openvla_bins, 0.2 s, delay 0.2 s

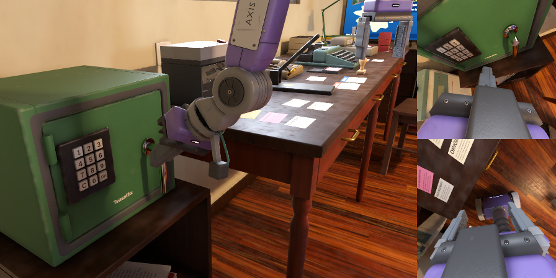R 417 -209 795, 2 93 36, 98 -8 18, 94. L -96 35 610, -66 48 58, 73 24 64, 0. Camera 1048, -2 -93 -36

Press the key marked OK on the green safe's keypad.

128 128 128 128 128 128 255 104 140 132 128 129 128 0
